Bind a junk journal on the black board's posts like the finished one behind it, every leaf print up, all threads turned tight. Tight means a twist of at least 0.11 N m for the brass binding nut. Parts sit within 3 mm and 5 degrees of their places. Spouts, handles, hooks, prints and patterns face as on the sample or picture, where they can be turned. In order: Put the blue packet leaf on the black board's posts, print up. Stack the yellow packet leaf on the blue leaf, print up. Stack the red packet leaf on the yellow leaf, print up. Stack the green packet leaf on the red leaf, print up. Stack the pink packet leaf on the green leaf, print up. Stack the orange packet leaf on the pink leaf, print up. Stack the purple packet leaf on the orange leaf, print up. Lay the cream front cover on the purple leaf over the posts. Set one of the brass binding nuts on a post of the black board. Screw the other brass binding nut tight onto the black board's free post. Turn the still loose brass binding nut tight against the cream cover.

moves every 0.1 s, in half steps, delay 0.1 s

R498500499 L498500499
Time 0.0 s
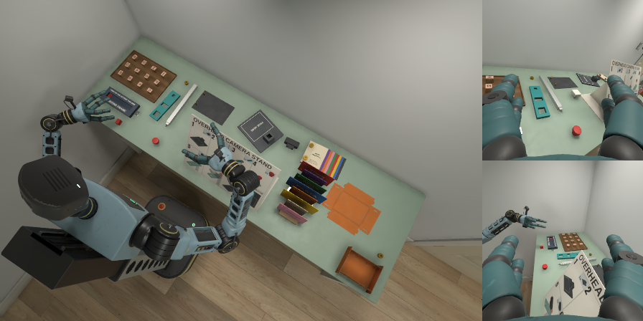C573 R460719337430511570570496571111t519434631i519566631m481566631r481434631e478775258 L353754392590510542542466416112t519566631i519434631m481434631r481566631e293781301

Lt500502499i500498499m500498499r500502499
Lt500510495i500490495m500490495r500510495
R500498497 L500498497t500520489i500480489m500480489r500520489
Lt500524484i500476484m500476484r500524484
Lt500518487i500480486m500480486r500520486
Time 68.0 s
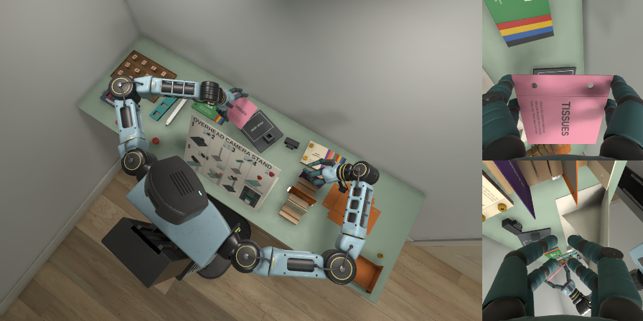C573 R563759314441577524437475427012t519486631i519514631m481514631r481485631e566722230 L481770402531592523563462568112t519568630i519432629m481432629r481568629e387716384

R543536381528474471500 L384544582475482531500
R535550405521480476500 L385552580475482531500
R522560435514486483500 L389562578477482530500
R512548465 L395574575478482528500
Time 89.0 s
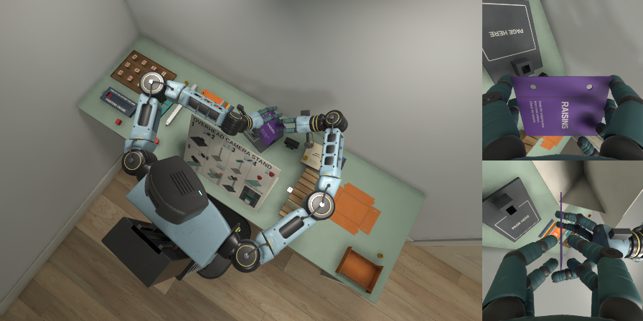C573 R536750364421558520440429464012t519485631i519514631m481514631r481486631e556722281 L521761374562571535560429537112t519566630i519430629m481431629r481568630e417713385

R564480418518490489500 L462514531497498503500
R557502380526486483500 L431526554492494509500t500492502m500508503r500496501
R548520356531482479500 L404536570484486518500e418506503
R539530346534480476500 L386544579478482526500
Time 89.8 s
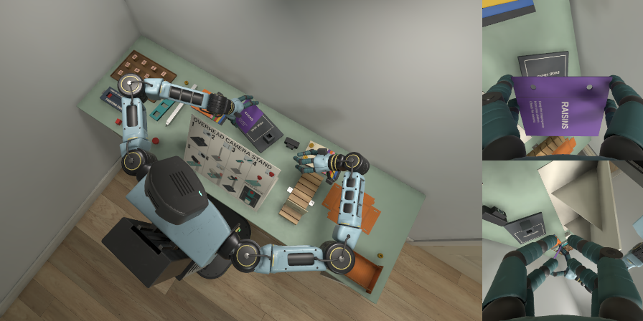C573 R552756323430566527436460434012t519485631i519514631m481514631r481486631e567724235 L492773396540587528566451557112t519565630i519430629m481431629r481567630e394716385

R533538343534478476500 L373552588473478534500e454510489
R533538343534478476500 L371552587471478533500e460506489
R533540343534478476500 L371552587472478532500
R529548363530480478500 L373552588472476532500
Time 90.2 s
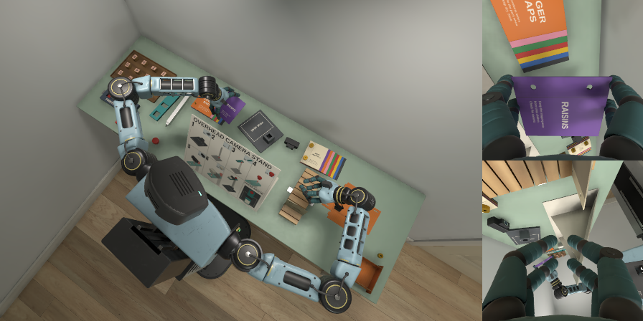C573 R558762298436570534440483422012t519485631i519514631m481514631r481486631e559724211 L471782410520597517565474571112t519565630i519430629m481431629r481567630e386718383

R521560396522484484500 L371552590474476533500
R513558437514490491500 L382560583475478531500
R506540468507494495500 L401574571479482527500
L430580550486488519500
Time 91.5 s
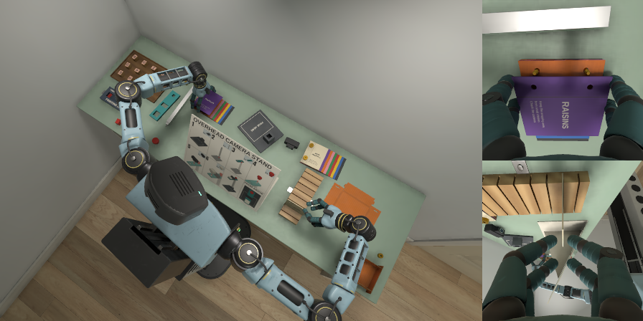C573 R561772284439570537445496416012t519485631i519514631m481514631r481486631e553723201 L446804428497600501556501583112t519566630i519431629m481431629r481568629e388725384

R481562507 L482506508
R483560504498500499500 L482506508497500497500
R487548502 L486508507
R492538501 L492508503
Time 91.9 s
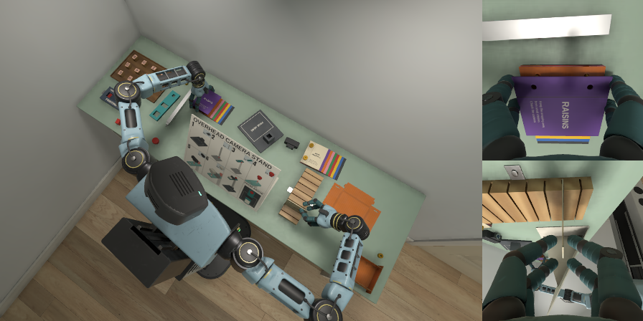C573 R559781285439571536445496416012t519485631i519514631m481514631r481486631e553724202 L444805429498600499557502582112t519566630i519431629m481431629r481568629e388725384

R496522499 L494510500
R498512499 L497514497
L500516497
L500516497
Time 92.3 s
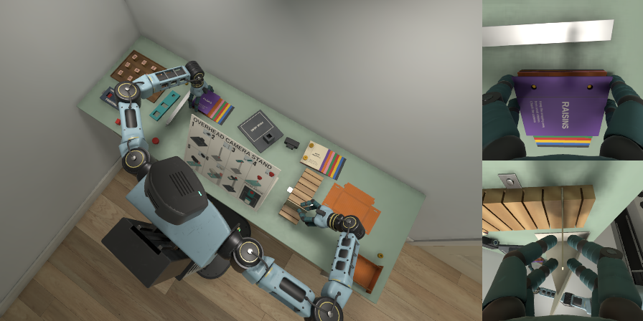C573 R558785285439571536445496416012t519485631i519514631m481514631r481486631e554725202 L443807429498600499556502583112t519566630i519431629m481431629r481568629e388726384

L500512500
L499508502
L497504500
L497504497
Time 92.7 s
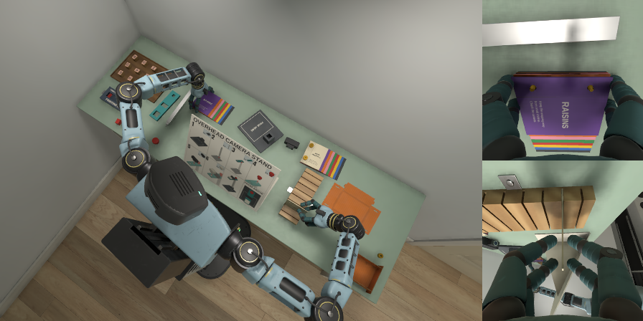C573 R558785285439571536445496416012t519485631i519514631m481514631r481486631e554725202 L443808429498600499556502583112t519566630i519431629m481431629r481568629e388727384

hold
L500500497
L500500497
L498500499
hold
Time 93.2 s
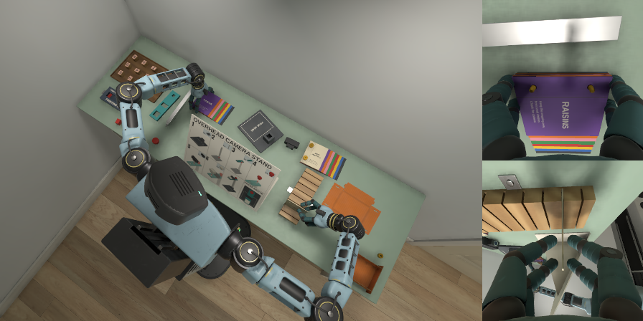C573 R558785285439571536445496416012t519485631i519514631m481514631r481486631e554725202 L443809429498600499556502583112t519566630i519431629m481431629r481568629e388727384

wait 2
R496502499t500505500i500495500m500496500r500505500 Lt499494502i500507503m500506502r500497502
R496504499502500501500 Lt500498501i500502501m500502501r500499501
R496504499t500505500i500495500m500496500r500505500 Lt500501500i500499500m500499499r500501500
Rt500505500i500495500m500496500r500505500 Lt500503499i500497499m500497498r500503499
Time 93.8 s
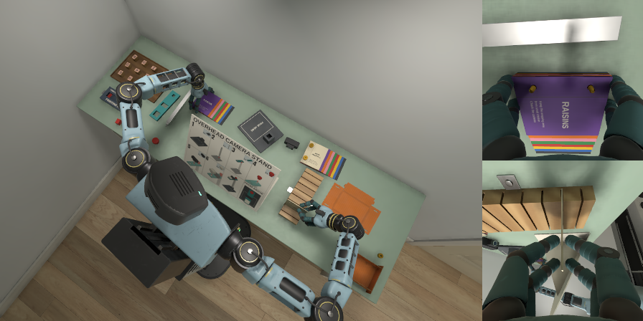C573 R558786285439570536445496416003t519490631i519510631m481510631r481490631e554725202 L443809429498600499556502583112t519568630i519430629m481430629r481569629e388727384

Rt500505500i500495500m500496500r500505500 Lt500505498i500495498m500495497r500505498
R498496499t500505500m500496500r500505500 L498492499t500510494i500490494m500489493r500510494
R500480500t500501500i500497499m500499500r500501500 L500464500t500508495i500494496m500493495r500506495
R500458500t500504498i500491496m500494497r500506497 L505434494501500498500t500504497i500497498m500499499r500503497e489474498
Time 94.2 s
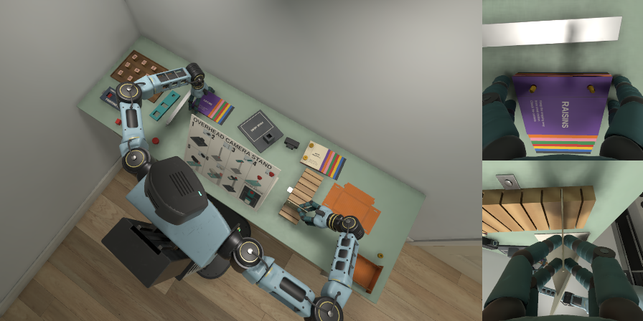C573 R558785285439570536445496416000t519493632i519508632m481509631r481493632e554725202 L443808429498600499556502583112t519576625i519423624m481422624r481576625e388726384

R502428501t500508496i500486493m500488494r500512494e495490493 L528412471507504492500t500499500i500501501
R500400503t500510495i500484492m500486493r500514493e494490492 L554404444513510485500t500499501m500502502r500500501
R502376504r500513493e495494493 L578408422520516480500
R501362508499500502500e502494501 L592412410524518476500i500501500
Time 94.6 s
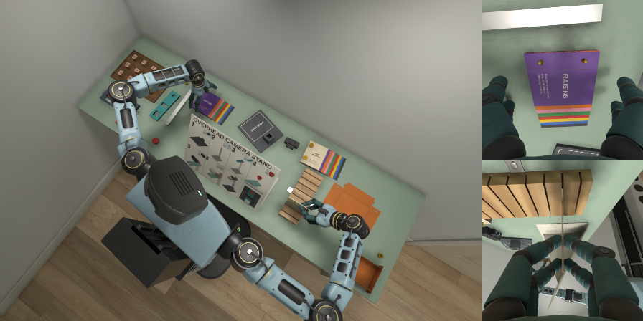C573 R558771286439571537445496416000t519494631i519507631m481507630r481494631e552723201 L450793423505600506560493580112t519576625i519423625m481424625r481577625e383722382

R495368527493504508500i500485492 L597418404524518473500r500499500
R487388555488510514500 L600422401522518472500
R476430588482514521500 L601422402522518472500e509480502
R468466613476520524500 L601424402524520473500e523474507
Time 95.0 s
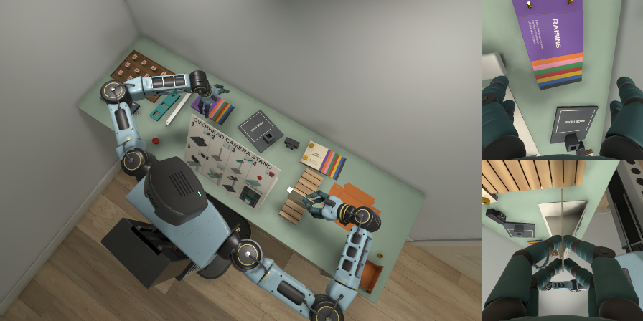C573 R557752293437569535442488419000t519494631i519507631m481507630r481494631e557723207 L467780407520596518565473571112t519576625i519424625m481424625r481576625e381719382

R463494627474522527500e551506606 L601422402524520473500
R461504633472524529500e545506613 L600422401524520473500
R461508633471524530500e536504617 L600422401522520472500
R458510633471526530500 L600424401522520472500
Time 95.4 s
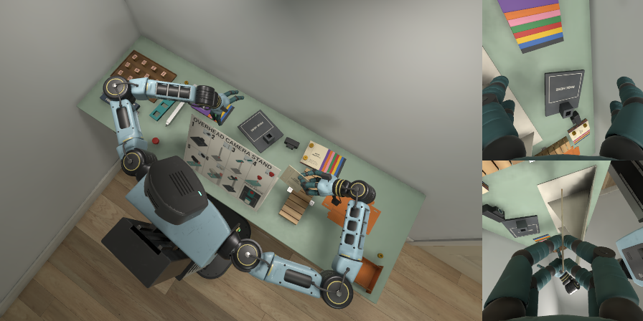C573 R551752315430564533437466430000t519494631i519507631m481507630r481494631e565724225 L484767392537589528567454559112t519576625i519424625m481424625r481576625e387714383

R460510635472526529500 L601424402523520470500
R460510635472526529500 L601426402525520471500
R461510633472526529500 L604436411524520473500
R458510633472526529500 L608454425520518475500e599474502
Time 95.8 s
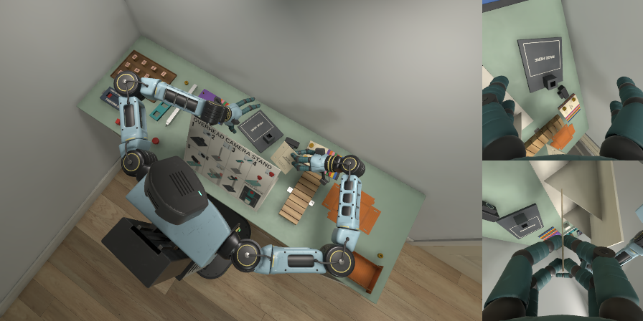C573 R545753337424556532436445447000t519494631i519507631m481507630r481494631e567725245 L501755376553577535564436544112t519576625i519424625m481424625r481576625e401709385

R452508634475524526500 L598494461514512481500
R444504631477522523500 L580528493
R438498616 L549536511
R438492595 L522524511
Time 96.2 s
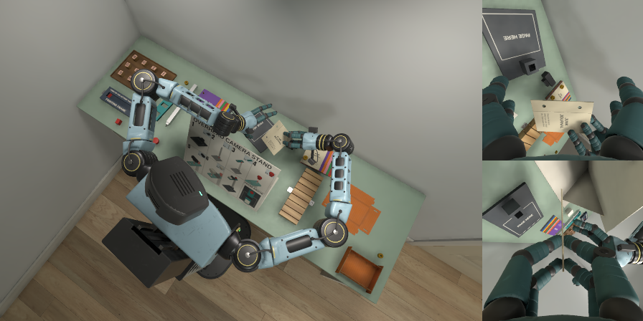C573 R538754358420550534440430462000t519494631i519507631m481507630r481494631e563727265 L516756372561571536561429537112t519576625i519424625m481424625r481576625e414709385

R454492558
R474494527
hold
hold
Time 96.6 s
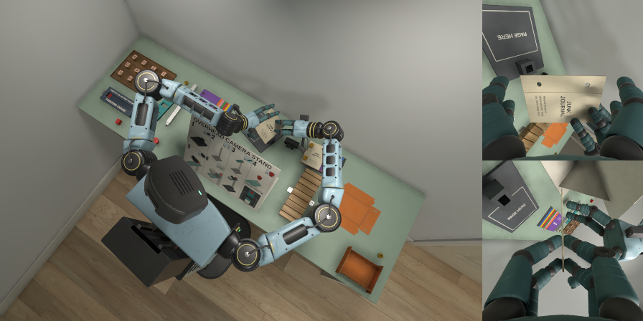C573 R532753366421550535439429464000t519494631i519507631m481507630r481494631e561726271 L517757373561570536560429536112t519576625i519424625m481424625r481576625e414710385

hold
hold
L510512506501500498500
L522524511503500497500
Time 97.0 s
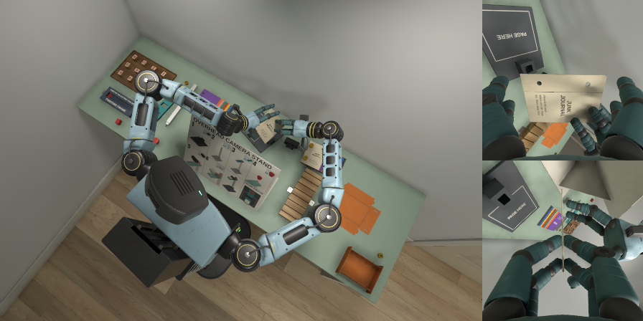C573 R532753366421550535439429464000t519494631i519507631m481507630r481494631e561727271 L517757373561570536560429536112t519576625i519424625m481424625r481576625e415710385

L523524510
L514514505
hold
hold
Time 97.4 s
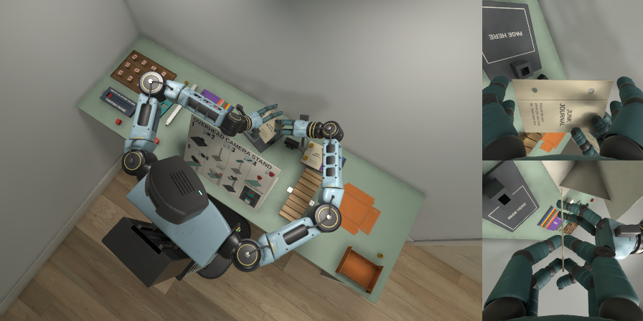C573 R532753366421550535439429464000t519494631i519507631m481507630r481494631e561727271 L520761374562569537559428536112t519576625i519424625m481424625r481576625e417712385

hold
hold
Lt500492505i500505504m500506504r500495504
Lt500486506i500511506m500512506r500489506
Lt500486504i500512505m500513505r500488505
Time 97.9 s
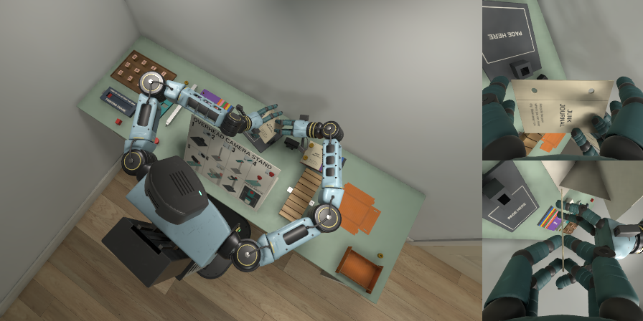C573 R532753366421550535439429464000t519494631i519507631m481507630r481494631e561727271 L520761374562569537559428536112t519572628i519426627m481427627r481574627e417712385

Lt500494501i500513503m500512503r500487503
Lt500498502i500505503m500504503r500497502
Lt500494504i500509505m500509505r500492504
Lt500492504i500510505m500510505r500490505
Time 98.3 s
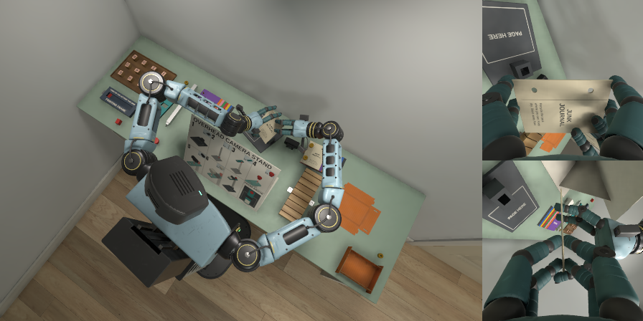C573 R532753366421550535439429464000t519494631i519507631m481507630r481494631e561726271 L520761374562569537559428536112t519568630i519431629m481431629r481569629e417712385

Lr500490504
Lt500493502
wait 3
Rt500507497i500489495m500491496r500510496
Rt500502499i500496499m500497499r500503499
Rt500499500i500501500m500501500r500499500
Rt500497500i500503500m500503500r500497500
Rt500495500i500505500m500505500r500495500
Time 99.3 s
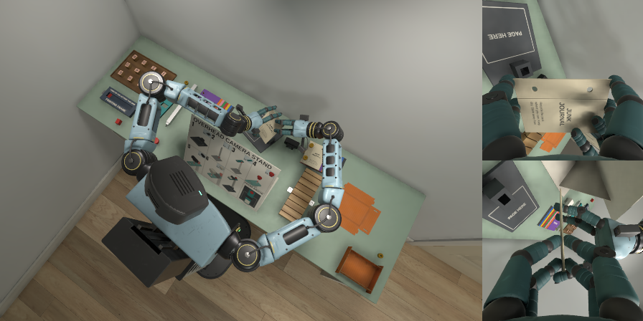C573 R532753366421550535439429464001t519492631i519509632m481509631r481492631e561726271 L520761374562569537559428536112t519567630i519431630m481431630r481568630e417712385

Rt500493500i500507500m500507500r500493500
Ri500505500m500504501r500495500
Rt500497500m500502500
R503496497
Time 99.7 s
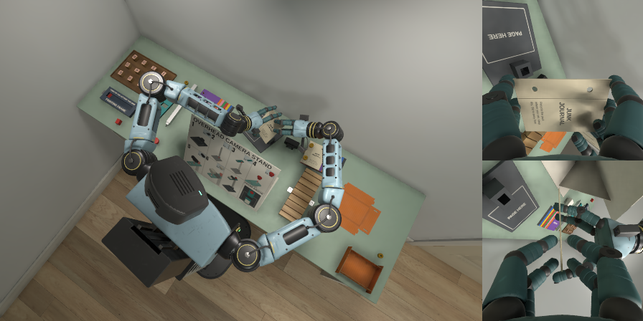C573 R532753366421550535439429464013t519485631i519514632m481514631r481486631e561727271 L520761374562569537559428536112t519567630i519431630m481431630r481568630e417712385

R525482487
R549470471500502500500t500501500 L495500503
R572474438493508496500 L474508520499498502500
R580488408488514492500e531478416 L448520542495494506500
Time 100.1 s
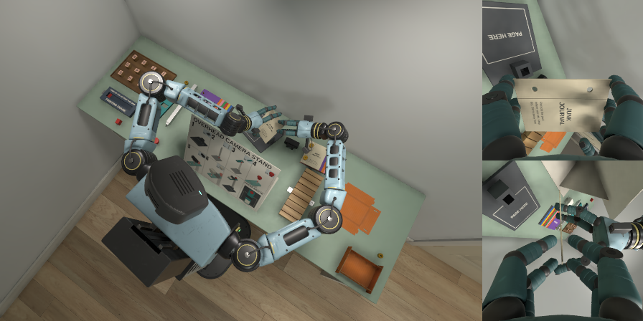C573 R539750362422551536439429465013t519486631i519515632m481514631r481485631e562725268 L519761376562569537559428536112t519567630i519431630m481431630r481568630e416712385

R580506384483520486500 L416532562487490515500
R576518370480522483500 L393542577480484523500
R573526365479524482500 L380548583475480529500e408510496
R571530363478524483500 L374550584472478532500e414508492
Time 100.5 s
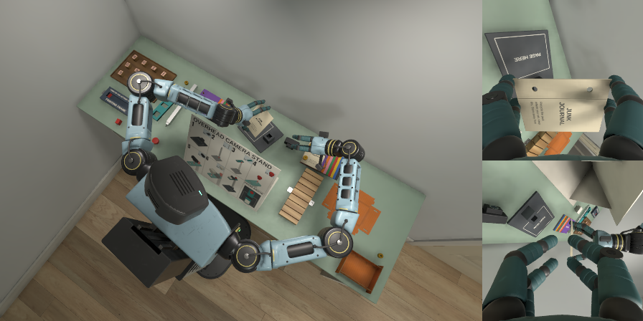C573 R552752342431560540429432480012t519486631i519515632m481514631r481485631e567722247 L504768387551578535563438547112t519567630i519431630m481431630r481568630e402714386

R571530363478526483500 L373550585471478533500e423510488
R571530363478526483500 L373550585470478532500e437512487
R571532363478526483500 L371550587470478532500
R571532363478524483500 L371550587471478533500
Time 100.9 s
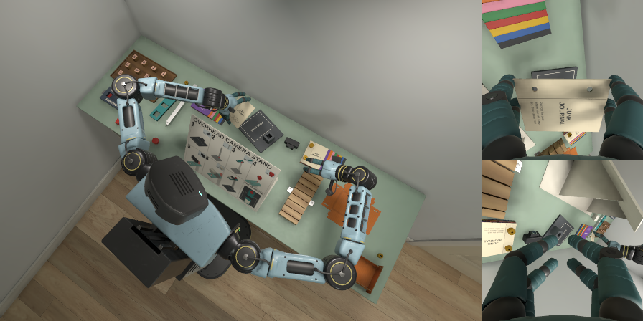C573 R564757320443571542422438499012t519486631i519515632m481514631r481485631e565721227 L483776402532591526566459563112t519567630i519431630m481431630r481568630e389716384

R571532363476524482500 L371552587471478533500
R573532365476524482500 L373552588471476533500
R570530365476526482500 L373552588471476533500
R570530365476526482500 L375556585472478532500t500492503i500509503m500509503r500491503
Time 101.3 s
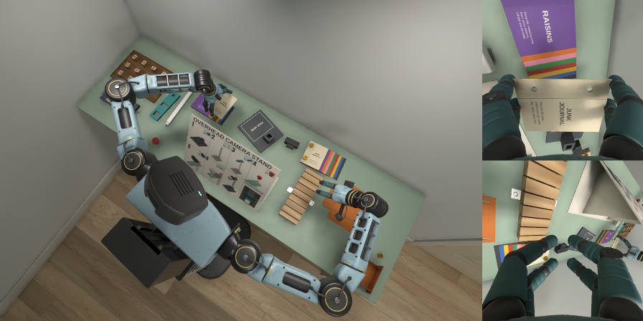C573 R577763298457581539417447518012t519486631i519515632m481514631r481485631e559722212 L462785416513598512562483576112t519567630i519431630m481431630r481568630e384719383

R570530365476526482500 L390566574475480529500
R573532365476526482500 L412578558482484524500e529516509
R573532365476526482500 L443580538488490516500
R573532365476526482500 L470572519
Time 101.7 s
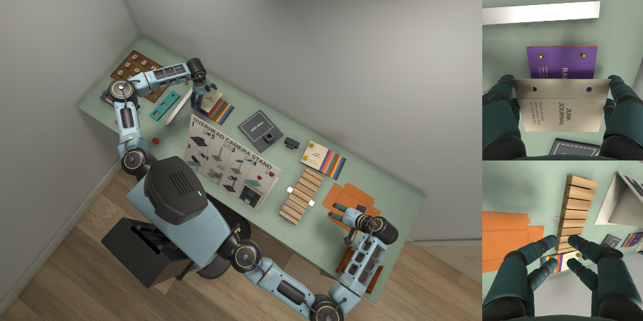C573 R589768276470589534417458537012t519486631i519515632m481514631r481485631e553723201 L446797427498600500556501583112t519566631i519431630m481431630r481567630e387722384

R573532365477526480500e468506461 L488548505
R571532363477526480500e471508467 Le506510502
R571534363477526480500e474508472 L498508499e502504501
R572538366478526483500e477504480 Le503496503
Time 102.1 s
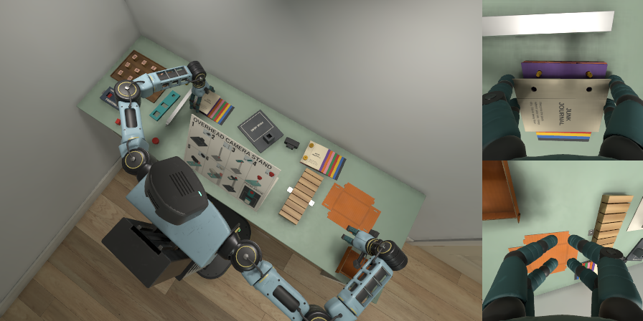C573 R601774254484595526420472553012t519486631i519515632m481514631r481485631e547724195 L445803427497600500555502583112t519566631i519431629m481431630r481567630e388724384

R572546369478526483500e483500486
R571552370478524483500e487500491
R568558373476524482500e491500495 Li500510504m500510504r500493503
R567560375477524480500e498504499
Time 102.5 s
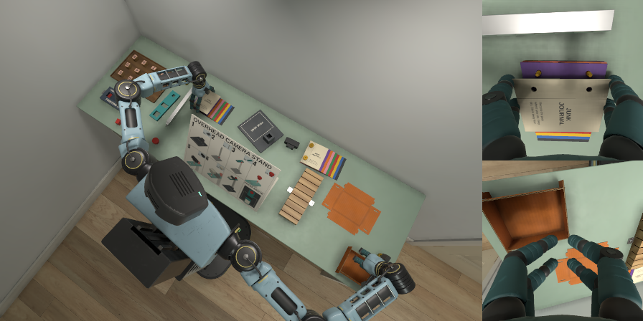C573 R613782233495599516427486566012t519486631i519515632m481514631r481485631e545724193 L445803427497600500555502583112t519566631i519431630m481431630r481567630e389723384

R559556387480522483500
R550546403483518486500
R532530435488512489500
hold
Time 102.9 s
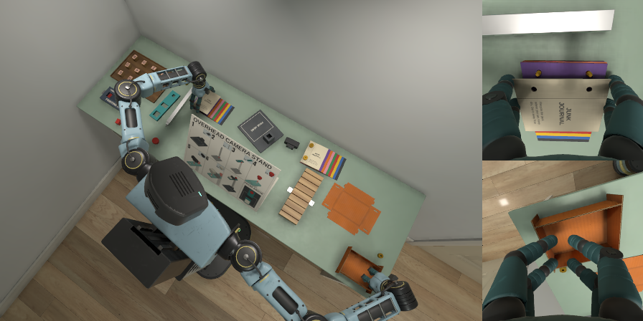C573 R621790216504600507434497575012t519486631i519515632m481514631r481485631e545725193 L445803427496600500555502583112t519566631i519431630m481431630r481567631e389723384

hold
hold
hold
L493502505501500498500
L486504509500500497500
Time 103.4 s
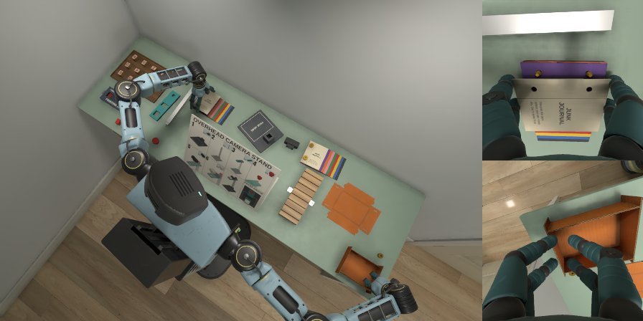C573 R622791215506600506434499575012t519486631i519515632m481514631r481485631e546725193 L445803427497600500555502583112t519566631i519431630m481431630r481567631e389723384

L481504513501500496500
L481504513500502494500
L486506509
L490510505
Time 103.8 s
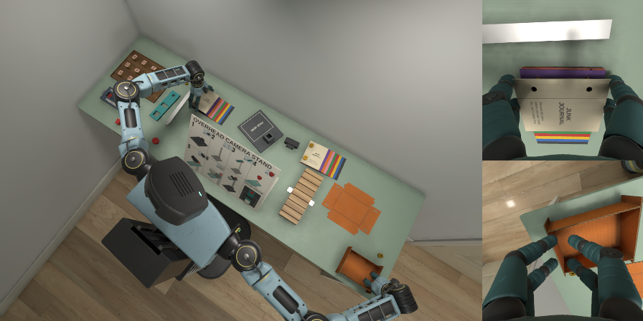C573 R622791215506600506434500575012t519486631i519515632m481514631r481485631e546725193 L443804429499600500556501583112t519566631i519431630m481431630r481567631e387724384

L496512502
L497514500
L498516499
L500516497
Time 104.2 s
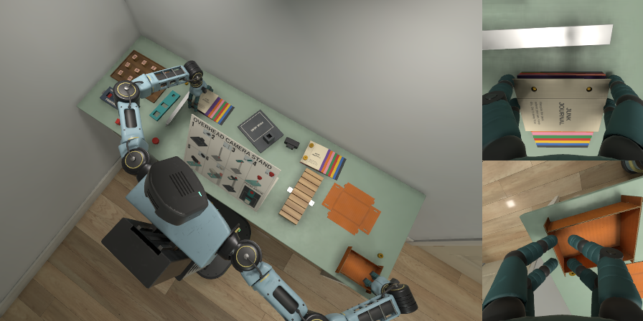C573 R622791215506600506434500575012t519486631i519515632m481514631r481485631e546725193 L442806430499600500556501583112t519566631i519431630m481431630r481567631e387725384

R498498499 L500512500
L499508502
L497502500
L496500499
